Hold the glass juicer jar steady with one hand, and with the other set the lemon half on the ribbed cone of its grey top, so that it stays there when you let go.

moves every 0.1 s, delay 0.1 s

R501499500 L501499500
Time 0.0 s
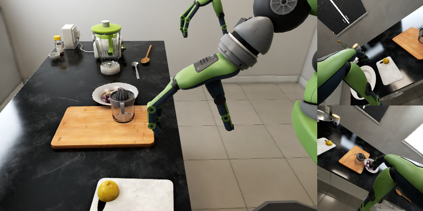C532 R546568473500600500400500495118t515472641i523610644m506610644e661499506 L524577350500600500600500505118t515527641i523390644m506390644e640501327

Li499500500m500502500
Li497500500m499521499
Li495500500m498554481
Li493500500m500568457
Lm502552442
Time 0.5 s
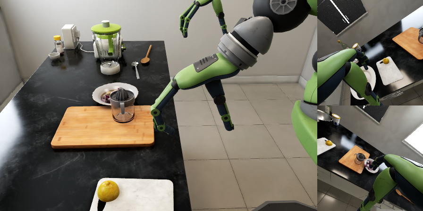C532 R546568473500600500400500495118t515472641i523610644m506610644e660499506 L524577351500600500600500505103t515528641i519390644m504429634e640501327

hold
hold
Lm500501494
Rt500501500 Lt500499501i500501500
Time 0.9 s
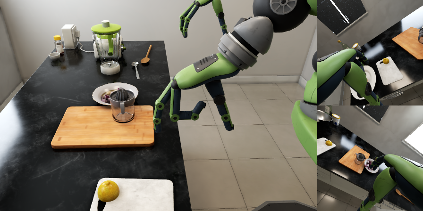C532 R546568473500600500400500495118t515472641i523610644m506610644e660499506 L524577351500600500600500505084t515528641i515390644m507467583e640501327

R499501501499501501500i500499500 L500501500501499501500t500494502i500506500
R496504502497501501500t500510504i500492501m500494500 L498504500503498502500t500488502i500512500m500500499
R488511504493503502500t500502501i500496500m500496500 L493510499507495504500t500488504i500512500
R479519506489505503500 L488517499512492506500t500486501i500512500
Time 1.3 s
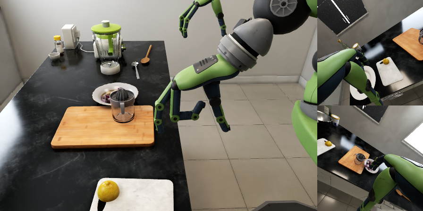C532 R545569473500600498400500496114t515477643i523606644m506607644e660499506 L523577351499600502600501506073t515521643i515399644m506467581e640501327

R472525507486507505500 L483523498516490508500t500490500i500505500
R468529509484508505500 L481527498518488509500i500505500
R467529509483508506500 L480528499518488510500t500501498i500504500
R467530510483508506500 L480528499518487510500i500504500
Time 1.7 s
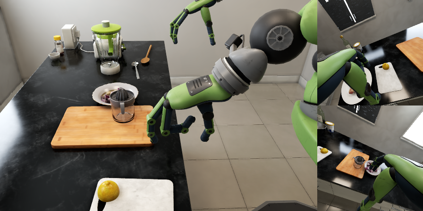C532 R535577474495598483400495504115t515476642i523606644m506606644e655499507 L517585351490598518598507518056t515508644i515407644m506467581e638502327

R466530510483508506500 L480528500519488510500
R466530510483508506500 L480529500519488510500t500495498
R468529510484508505500 L481528500518488509500t500500499i500502500
R471526509485508505500 L484525500516489508500t500496502i500507500m500500498
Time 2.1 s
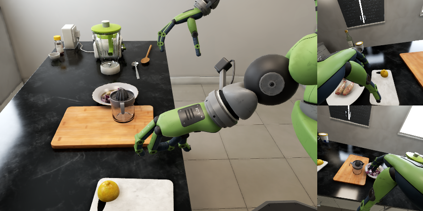C532 R524586476487593466401492513115t515476642i523606644m506606644e645501508 L509594352476591534594513533056t515509643i515410644m506467581e633504328

R474524508487507505500 L486522500515490508500t500499500i499500500m500499500
R476523507487507505500 L487520500513491508500i500498500m500500501
R477522507488506504500 L487520500513491508500m500500501
R477522507488506504500 L486521500513491507500
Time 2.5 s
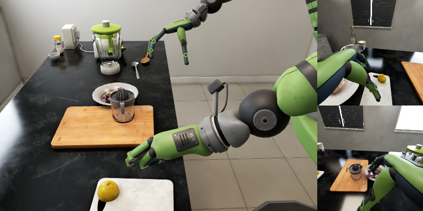C532 R514594477480586453403490522115t515476642i523606644m506606644e635505512 L504601353464581545588514545054t515508643i515411644m506466581e625505334

R475524507486507504500 L485523501514490508500e470513519
R472527506485508505500 L484527501516489508500e465517519
R469529504483508506500 L483530503517488509500
R469531501483508506500 L483532504518488510500
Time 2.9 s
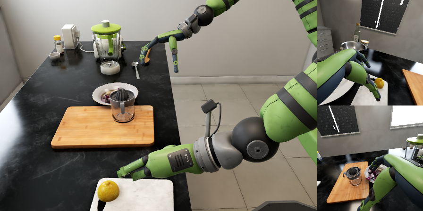C532 R505602478473578443405490531115t515476642i523606644m506606644e626515525 L498608353452570553581513557054t515507643i515411644m506466581e616508340

R470532496482508506500 L484533505518487510500
R472533491482509506500 L485533506519487510500
R475533485482509506500e471583544 L486533508519487510500
R477533480483509506500 L487534508518488510500
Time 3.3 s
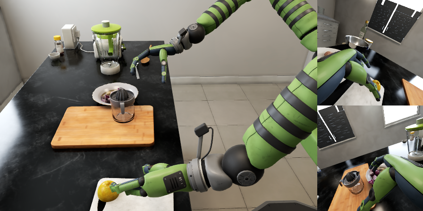C532 R495612476463564432409491541115t515476642i523606644m506606644e616535541 L491618356437553558571509569054t515507643i515411644m506466581e604516345

R482529479484508505500 L489531508516489509500
R486524480487506505500 L492526507514490508500
R491517484490505504500 L495519505511493506500
R494511488493503503500 L497512503508495504500
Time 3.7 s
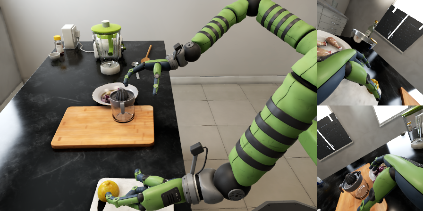C532 R488621470455550426413494549115t515476642i523606644m506606644e608560551 L487626358426536557562502578054t515507643i515411644m506466581e592527348

R497506492 L498507502
hold
hold
hold
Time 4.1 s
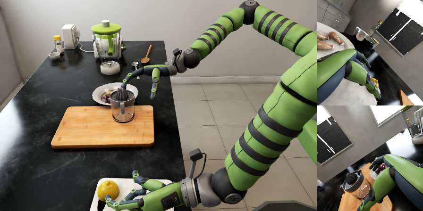C532 R487623468452545425414495551115t515476642i523606644m506606644e606569553 L486629359424531557559500580054t515507643i515411644m506466581e589531349

hold
hold
hold
R502498499 L502498499
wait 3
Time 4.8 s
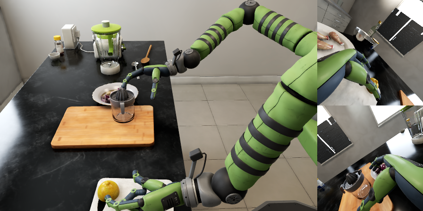C532 R487623467452545425414495551115t515476642i523606644m506606644e606569553 L486629359424531557559500580054t515507643i515411644m506466581e589531349

L501499499
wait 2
R499501496 L498501501
R496504491 L495504503e494507508
R490510483 L489510508
R485514476 L485516512
R482518472 L482521514
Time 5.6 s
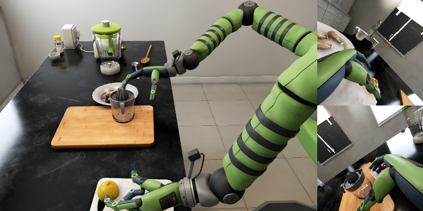C532 R486624465452545425414495551115t515476642i523606644m506606644e604571552 L484630360424531557560500580054t515507643i515411644m506466581e588533350

R481519470 L482523514
R483516472 L485522512
R486513476 L488520509
R490509482 L492515506
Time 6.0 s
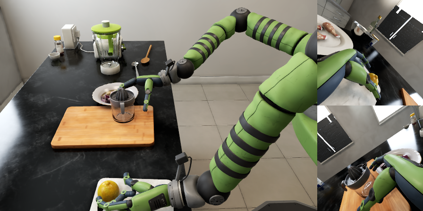C532 R480630456452545425414495551115t515476642i523606644m506606644e595577546 L478637364424531557560500580054t515507643i515411644m506466581e582540354

R493506487 L496510503
hold
L500502500
hold
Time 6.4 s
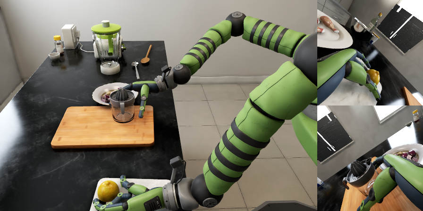C532 R477633452452545425414495551115t515476642i523606644m506606644e591579543 L476641366424531557560500580054t515507643i515411644m506466581e580544355

hold
hold
L500501499t500497501i500503500
L500502499t500495501i500505500
Li500505500
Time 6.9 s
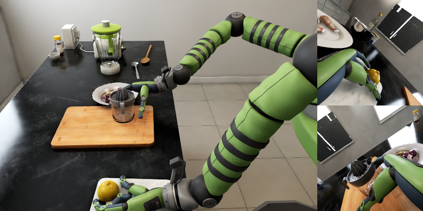C532 R476633451452545425414495551115t515476642i523606644m506606644e591580543 L476641366424531557559500580053t515507643i515411644m506466581e580545355

Lt500495501i500505500
Lt500495501i500505500
Lt500495501i500505500
Lt500495501i500505500
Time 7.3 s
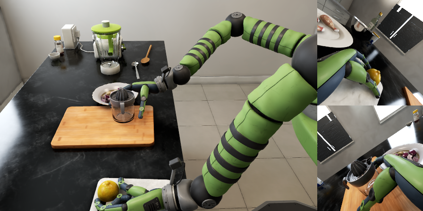C532 R476633451452545425414495551115t515476642i523606644m506606644e591580543 L476642366424531557559500580044t515501645i515418644m506466581e579545355

Lt499496501i500505500
Lt499496500i500505500
Lt499496500i500501500
Lt500499500i500502499
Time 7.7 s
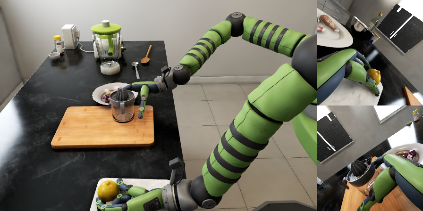C532 R477633451452545425414495551115t515476642i523606644m506606644e591580543 L476642366424531557559500580038t515497646i515423644m506466581e579545355

Lt500495501i500507499m500501498
Lt500492502i501512498m500500496
Lt500490502
Lt500489502i501511498m500500496
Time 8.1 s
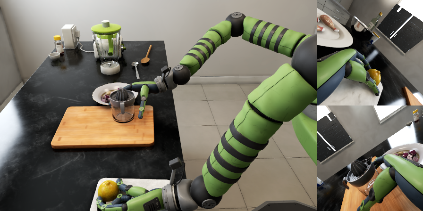C532 R477633451452545425414495551115t515476642i523606644m506606644e591580543 L476642366424531557559500580036t516496646i515425644m506466579e579545355

Li500511498m500500496
Lm500500496
Lm501500496
R501499499t500504501i500497500m500497500 Lm501500496
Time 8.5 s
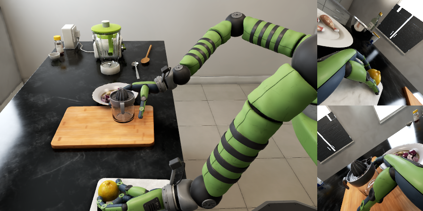C532 R477633451452545425414495551115t515476642i523606644m506606644e591580543 L476642366424531557559500580034t516494646i515426644m506465575e579545355

Rt500506501i500495500m500495500 L501496500
R500500499i500495500m500495500 L501492501m500500496
Rt500504500i500495500m500495500 L501485503500501500500
Rt500503500i500495500m500495500 L501477505m500499496
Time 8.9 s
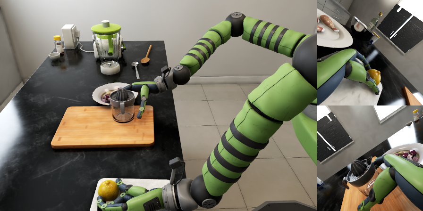C532 R476633451452545425414495551105t515481643i523602644m506602644e591580543 L476641366424531557559500580034t516494646i515426644m507465571e580545355

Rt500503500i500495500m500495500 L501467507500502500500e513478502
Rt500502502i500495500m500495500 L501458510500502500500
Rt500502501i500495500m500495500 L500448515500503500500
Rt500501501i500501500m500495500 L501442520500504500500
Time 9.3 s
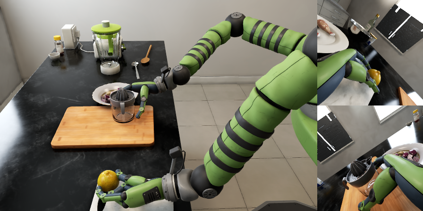C532 R476633451452545425414495551097t515485644i523596644m506597644e590580543 L476633369425531558561500579034t516494646i515426644m507464568e584538355

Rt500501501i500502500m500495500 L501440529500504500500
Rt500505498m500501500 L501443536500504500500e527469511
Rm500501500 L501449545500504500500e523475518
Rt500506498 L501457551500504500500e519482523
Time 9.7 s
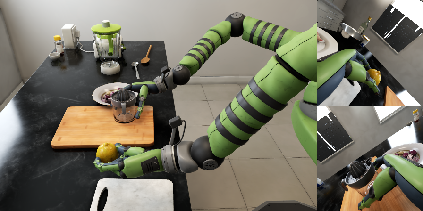C532 R476633451452545425414495551094t515485645i523596644m506592644e590580543 L475615377427531561564500577034t516494646i515426644m507464567e592527356

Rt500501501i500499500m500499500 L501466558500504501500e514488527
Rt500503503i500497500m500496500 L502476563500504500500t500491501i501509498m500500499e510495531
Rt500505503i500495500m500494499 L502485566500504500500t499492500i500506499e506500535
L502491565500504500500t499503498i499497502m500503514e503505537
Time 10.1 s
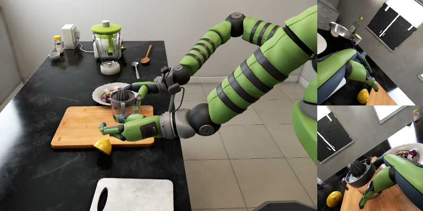C532 R476633451452545425414495551091t515489644i523595644m506594644e590580542 L475603395430531564567500574021t516486648i516436642m507464567e598521364

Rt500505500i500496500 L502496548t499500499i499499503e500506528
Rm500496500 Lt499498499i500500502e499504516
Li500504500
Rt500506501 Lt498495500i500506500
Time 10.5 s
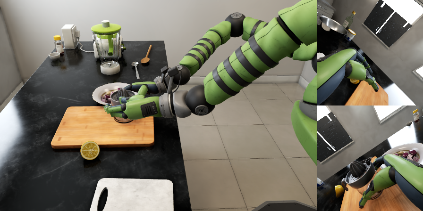C532 R476633451452545425414495551089t515489644i523593644m506593643e590580542 L475601412432531566570500572020t517486647i515437644m507466578e599522374

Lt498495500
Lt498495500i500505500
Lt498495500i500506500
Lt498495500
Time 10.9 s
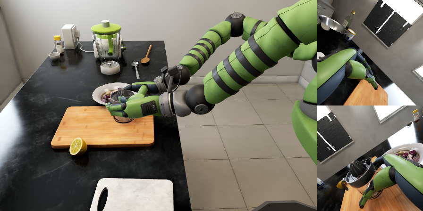C532 R476633451452545425414495551089t515490643i523594644m506594644e590580542 L475601412432531566570500572013t517482647i515442644m507465579e599522374

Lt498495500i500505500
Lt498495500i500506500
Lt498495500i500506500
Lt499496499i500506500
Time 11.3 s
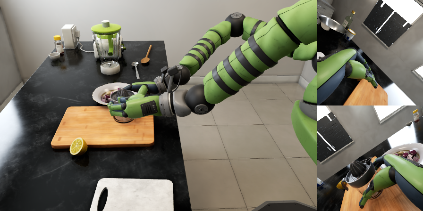C532 R476633451452545425414495551089t515490643i523594644m506594644e590580543 L475601412432531566570500572006t517478647i515449644m507465579e599522374

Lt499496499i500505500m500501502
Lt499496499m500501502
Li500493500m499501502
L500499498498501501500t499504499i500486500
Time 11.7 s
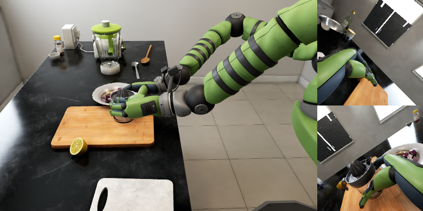C532 R476633451452545425414495551089t515489643i523594644m506594644e590580543 L475601412432531566570500572000t517473646i515455644m507465580e599522374

L498500498495502501500t499511499i500481500
L495500497489504502500t499517499i500481500
L491501496483506504500t499521498i500481500m500500501
L489501495479507505500t499522497i500482500
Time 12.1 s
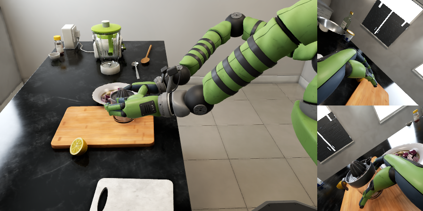C532 R476633451452545425414495551089t515489643i523594644m506594644e590580543 L475602412433534566571504570012t517478647i516437644m506466582e598523374

L488502495477508505500t499522496i500482500
L488501495476508505500t499519496i500486499
L488502495476509505500t499513497m500500499
L488502496475509505500m501500499
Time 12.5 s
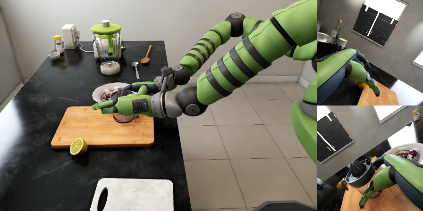C532 R476633451452545425414495551089t515489643i523594644m506594644e590580542 L471603411436546562576524561045t516500645i515414644m506466582e597524377

L488503496476509505500
L488502497476509506500t499502499e495510512
L488502497476508506500
L489504497476508505500
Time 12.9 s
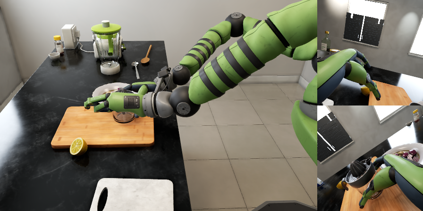C532 R476633451452545425414495551089t515489643i523594644m506594644e590580543 L467605409439559554580542544052t516506644i515411643m507466582e596527379

L489504498476508505500
L489505497476509505500
L489506498476509506500
Rt501505501i499496500 L490506498476509506500
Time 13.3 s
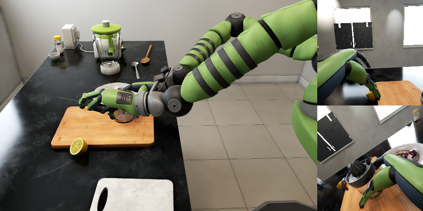C532 R476633451452545425414495551089t515489643i523594644m506594644e590580543 L463607408441569542580555523052t515506644i515411643m507466582e594530383

L490507499476508505500
L491507500476508505500
L491508500476509505500
L492509500476509505500
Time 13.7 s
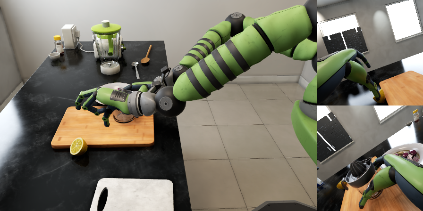C532 R476633451452545425414495551090t516489643i523594644m506594644e590580543 L459610407440575528578563499052t515506644i515411643m507466582e592534386

L492509500476509506500e494517515
L492510501476509506500e495518517
L493510502476509506500
L493511502476508505500
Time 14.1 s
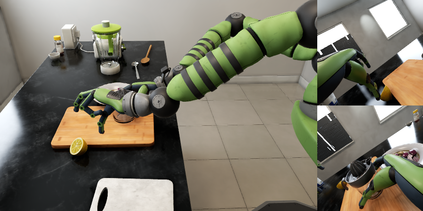C532 R476633451452545425414495551090t516489643i523594644m506594644e590580543 L456613406438577514573563475052t515506644i515411643m507466582e591538390

L494512501476508505500
L494512502476508505500
L495512502476509505500
L495512503476509505500
